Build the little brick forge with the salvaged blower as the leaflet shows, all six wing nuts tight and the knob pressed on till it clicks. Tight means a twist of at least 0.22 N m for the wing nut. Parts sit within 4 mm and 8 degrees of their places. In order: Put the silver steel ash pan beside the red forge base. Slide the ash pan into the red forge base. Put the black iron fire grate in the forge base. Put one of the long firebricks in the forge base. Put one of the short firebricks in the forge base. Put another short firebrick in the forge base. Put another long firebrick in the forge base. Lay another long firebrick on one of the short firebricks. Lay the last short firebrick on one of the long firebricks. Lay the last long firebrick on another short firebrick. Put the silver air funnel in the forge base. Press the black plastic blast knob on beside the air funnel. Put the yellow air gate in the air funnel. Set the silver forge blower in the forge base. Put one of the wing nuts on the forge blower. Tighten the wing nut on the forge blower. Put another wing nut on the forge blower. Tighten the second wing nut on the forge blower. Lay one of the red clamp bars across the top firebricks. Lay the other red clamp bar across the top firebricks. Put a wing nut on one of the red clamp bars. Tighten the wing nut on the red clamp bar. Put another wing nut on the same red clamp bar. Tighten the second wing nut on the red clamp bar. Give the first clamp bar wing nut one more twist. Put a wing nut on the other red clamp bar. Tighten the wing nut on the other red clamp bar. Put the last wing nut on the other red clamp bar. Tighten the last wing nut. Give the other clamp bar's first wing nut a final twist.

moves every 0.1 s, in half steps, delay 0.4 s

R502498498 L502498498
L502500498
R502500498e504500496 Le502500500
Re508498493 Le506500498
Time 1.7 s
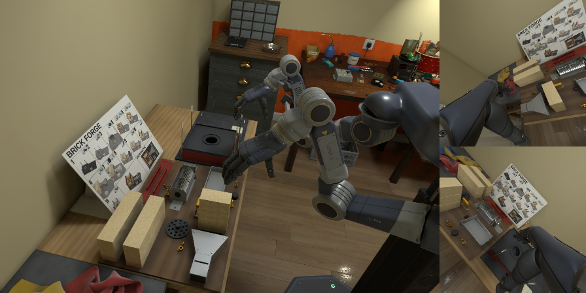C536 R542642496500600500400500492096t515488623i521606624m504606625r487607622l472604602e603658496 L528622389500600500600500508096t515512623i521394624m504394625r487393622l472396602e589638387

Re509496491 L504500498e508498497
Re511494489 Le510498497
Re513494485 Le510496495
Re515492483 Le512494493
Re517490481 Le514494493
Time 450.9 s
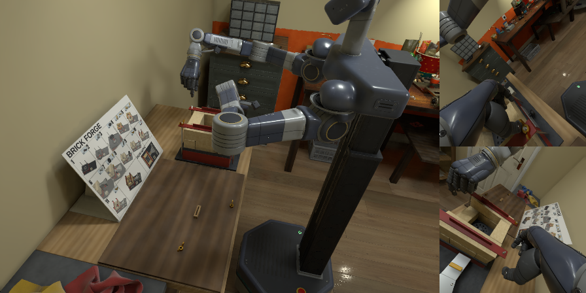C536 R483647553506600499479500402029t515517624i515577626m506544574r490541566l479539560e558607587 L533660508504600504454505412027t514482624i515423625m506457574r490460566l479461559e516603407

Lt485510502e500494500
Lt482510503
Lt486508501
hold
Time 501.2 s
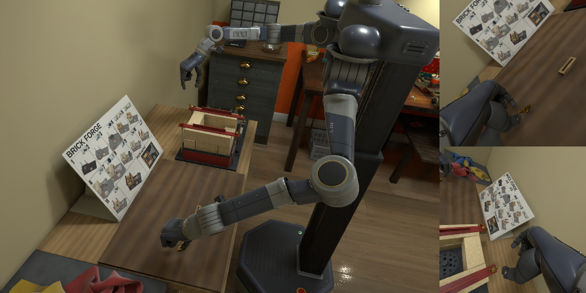C536 R479636544500600496416498446028t516517625i515577626m506543574r490540566l478539560e571588593 L483694385500600500587500451008t515470625i515437625m506456574r490460566l479461559e571603366

L500530500e491520515
L502522500498498500500
L502512502
hold
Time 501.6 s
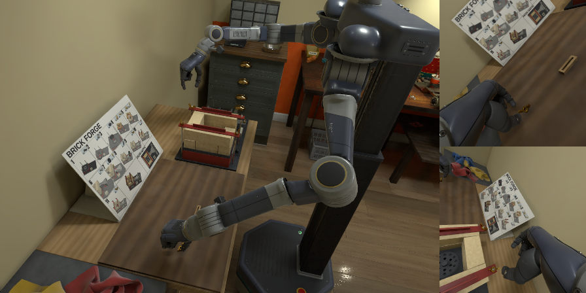C536 R479636544500600496416498446028t516517625i515577626m506543574r490540566l478539560e571588593 L483696385500600500588500452008t515470625i515437625m506456574r490460566l479461559e570604366

L502498500
hold
hold
hold
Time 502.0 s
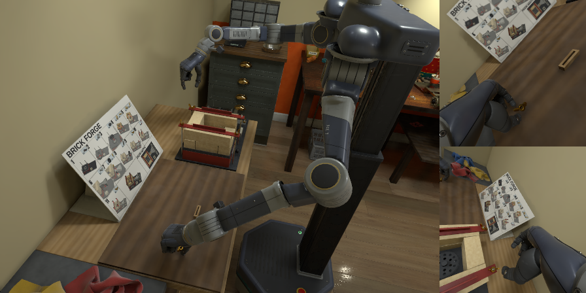C536 R479636544500600496416498446028t516517625i515577626m506543574r490540566l478539560e571588593 L482701385500600500588500453008t515470625i515437625m506456574r490460566l479461559e569607368

Lt500494500i501504501
hold
Lt500494500i501505500
Lt500495500i501507500
Lt499495500i500506500
Lt499495500i500506500
Lt500496500i500505499
Lt501496498i501507497m500500499r500500499l500500499
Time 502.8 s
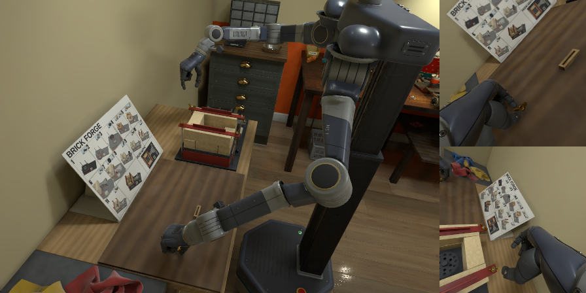C536 R479636544500600496416498446028t516517625i515577626m506543574r490540566l478539560e571588593 L482701385500600500588500453001t515464625i516441626m506457574r490460566l479461559e569607368

Lt501494497i501507497m500500497r500500497l501500497
Lt501491497i501508497
Lm500500497r500500497
L504482506t501492498i501508498m500500497r500500497l500500498
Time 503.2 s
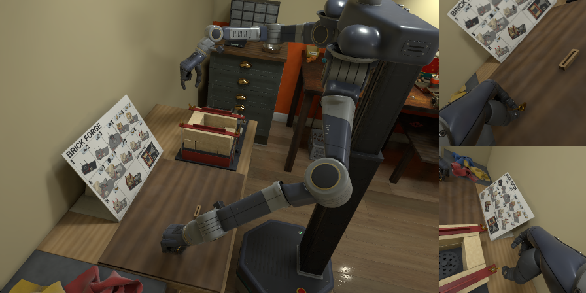C536 R479636544500600496416498446028t516517625i515577626m506543574r490540566l478539560e571588593 L482701385500600500588500453000t514461625i516446626m506457574r490460566l479461559e569607368

L505450514500504500500
L514436535500510500500m500500497r500499498l500499498
L528444566500520500500e502450474
L534454590502526500500e491458483
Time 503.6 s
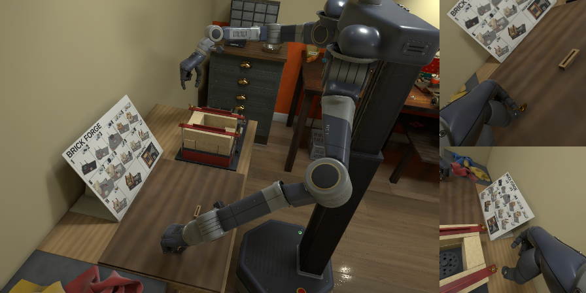C536 R479636544500600496416498446028t516517625i515577626m506543574r490540566l478539560e571588593 L482701385500600499588500453000t515460624i516446626m506456571r490460563l479461557e569607368

L535460598502528500500m500500499r500499499l500499499e483462489
L537464600500530500500e474464494
L537466600500530500500e466466498
L537466600500530500500e458466503
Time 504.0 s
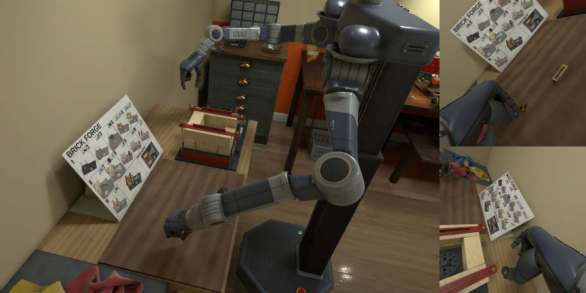C536 R479636544500600496416498446028t516517625i515577626m506543574r490540566l478539560e571588593 L485690393500600499584500446000t515460625i516446626m506456568r490459560l479460554e571598363

L537464598500528500500e452464507
L537464598500528498500e447468514
L537466598502530498500e441470520
L537466600502530500500e441474524
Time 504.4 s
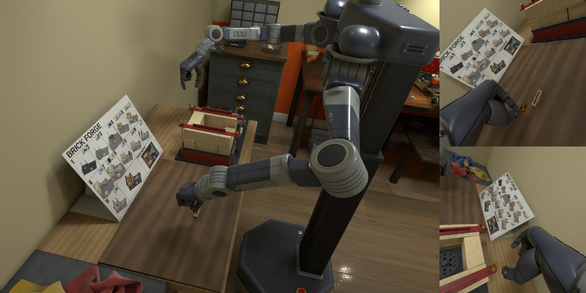C536 R479636544500600496416498446028t516517625i515577626m506543574r490540566l478539560e571588593 L493682415499600500570500429000t515460625i516446626m506456567r490458559l478459553e566589361

R502498500 L537464600500528500500e438478532
L537464600500528500500e436482538
L537466598502530500500e437486544
L537466598502530500500e439490548
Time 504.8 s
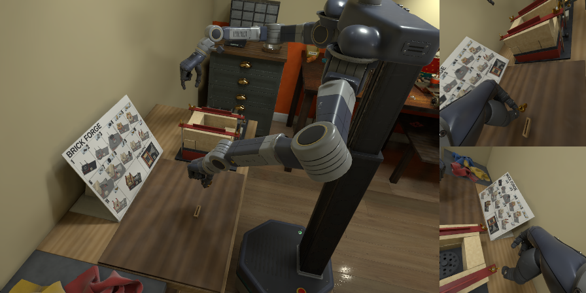C536 R479636544500600496416498446028t516517625i515577626m506543574r490540566l478539560e571588593 L501674437500600500553500415000t515460625i516446626m506456567r490458559l478459553e554580363

L537464598500528500500e441498554
L537464598500528500500e442500562
L539464598500528500500e443498570
L537464598500528500500e445500578
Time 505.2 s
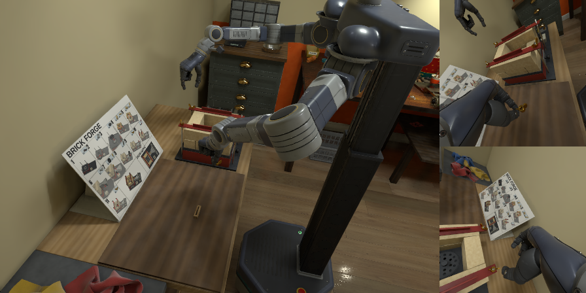C536 R479636544500600496416498446028t516517625i515577626m506543574r490540566l478539560e571588593 L508667458500600500532500405000t515460625i516446626m506456567r490458559l478459553e540576371

L537466598502528500500e451502579
L537466598502530500500e456502585
L536466596500530500500e460500591
L536464596500528500500
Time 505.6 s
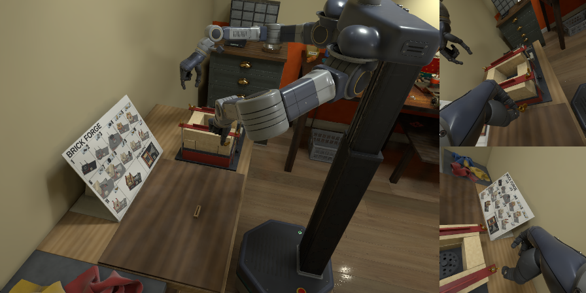C536 R479636544500600496416498446028t516517625i515577626m506543574r490540566l478539560e571588593 L516659480500600499511499401000t515460625i516446626m506456567r490458559l478459553e527574385

L537464598502528500500
L538466596502528500500e482510595
L538466596502528500500e489504599
L534482590502528502500e497512600
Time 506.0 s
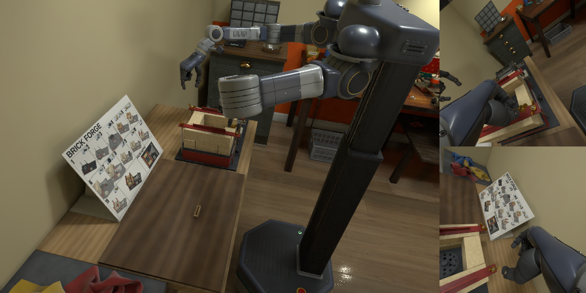C536 R479636544500600496416498446028t516517625i515577626m506543574r490540566l478539560e571588593 L523652502500600499488499401000t515460625i516446626m506456567r490458559l478459553e517574404

L531512580500524502500
L522540557500518500500
L510556525
L502550502
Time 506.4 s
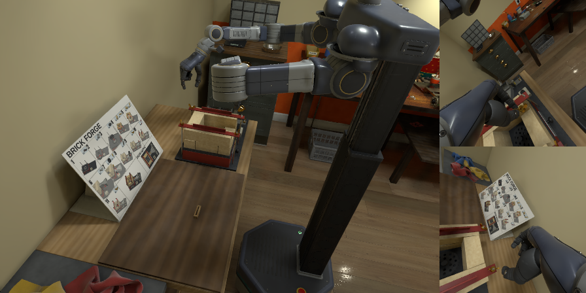C536 R479636544500600496416498446028t516517625i515577626m506543574r490540566l478539560e571588593 L531644524500600500467500406000t515460625i516446626m506456567r490458559l478459553e513575425

L502524494
hold
hold
hold
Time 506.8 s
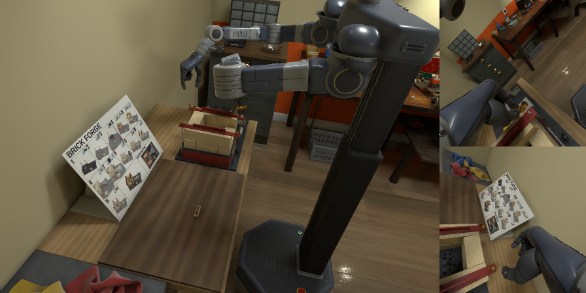C536 R479636545500600495416498446028t516517625i515577626m506543574r490540566l478539560e571588593 L535651537500600499454499411000t515460625i516446626m506456567r490458559l478459553e515583440

hold
hold
L500498494
hold
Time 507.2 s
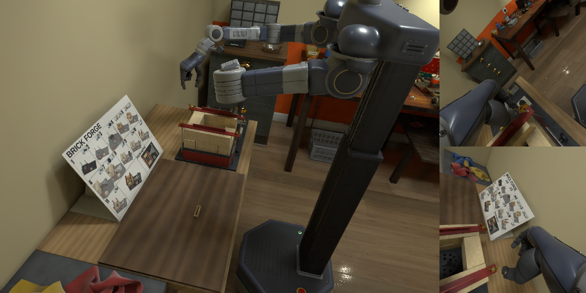C536 R479636544500600496416498446028t516517625i515577626m506543574r490540566l478539560e571588593 L535655537500600500454500411000t515460625i516446626m506456567r490458559l478459553e515585440

hold
hold
hold
L502498494506500494500e501512488
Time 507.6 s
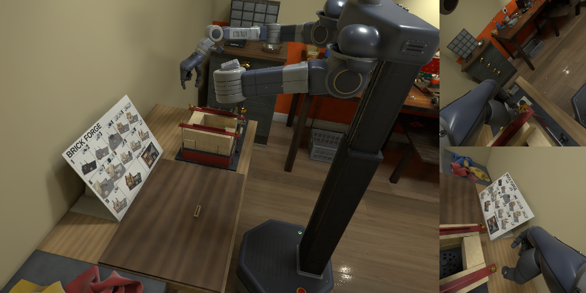C536 R479636544500600495416498446028t516517625i515577626m506543574r490540566l478539560e571588593 L535655537500600500454500411000t515460625i516446626m506456567r490458559l478459553e515585440

L501500492509500489500
L502502494507500491500
L502506496
L502508498
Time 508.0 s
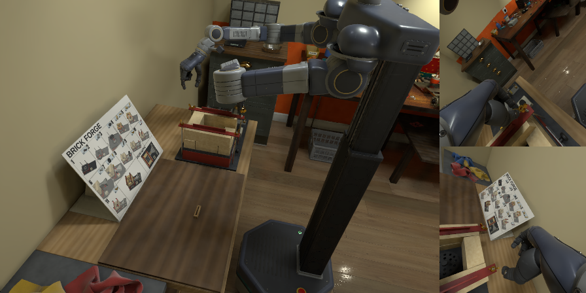C536 R479636544500600495416498446028t516517625i515577626m506543574r490540566l478539560e571588593 L535654536500600500454500411000t515460625i516446626m506456567r490458559l478459553e515585440

L502508500
L502508500
L502508498
L502508496
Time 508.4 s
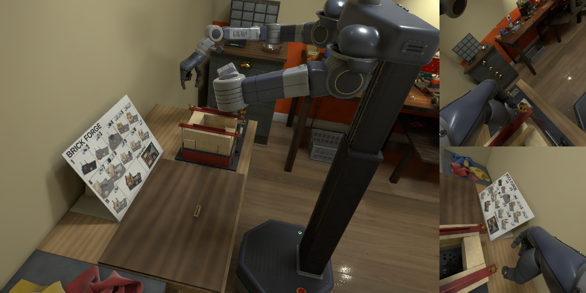C536 R479636544500600495416498446028t516517625i515577626m506543574r490540566l478539560e571588593 L535656536506600505455507411000t515460625i516446626m506456567r490458559l478459553e516589436

L502508496
L502506498
L502506498
hold
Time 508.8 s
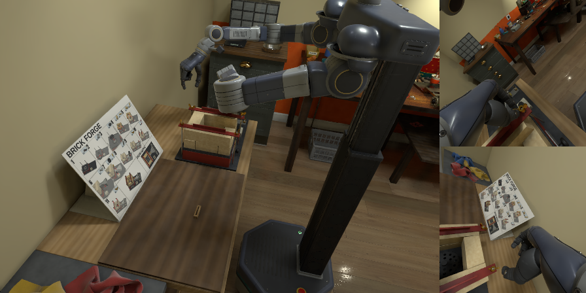C536 R479636544500600495416498446028t516517625i515577626m506543574r490540566l478539560e571588593 L535658536506600504455506411000t515460625i516446626m506456567r490458559l478459553e516590437

hold
hold
hold
hold
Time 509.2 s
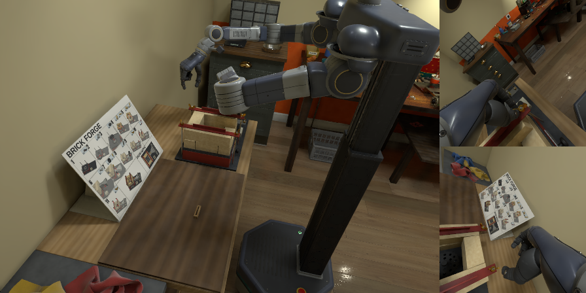C536 R479636544500600495416498446028t516517625i515577626m506543574r490540566l478539560e571588593 L535659536506600504455507411000t515460625i516446626m506456567r490458559l478459553e517591437

L504500496
hold
Lt503493498
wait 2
Lt501496499i501504499
Lt499500500i500500501
Lt500502500i500499500
Lt500503500i499497500
Lt500504500i499496500
Lt501507500i499490500m500500502r500500502l500500501
Lt501514500i499480498m500500505r500502503l501502503
Lt501519500i499474498m500500506r500502503l500502503
Li499484499r500501503l500500503
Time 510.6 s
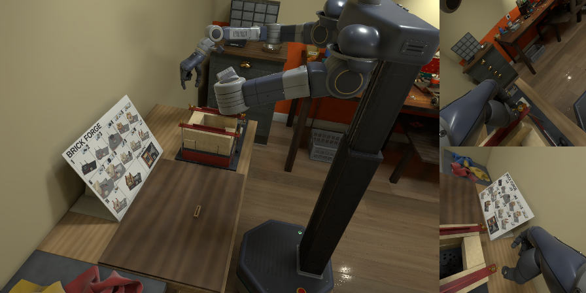C536 R479636544500600495416498446028t516517625i515577626m506543574r490540566l478539560e571588593 L535659536506600504455506411000t514462625i516446626m506456567r490458559l478459553e517592437

Li500495500l500500503
Lm500500502r500500502l500500502
Lr500500502
Ll500500501
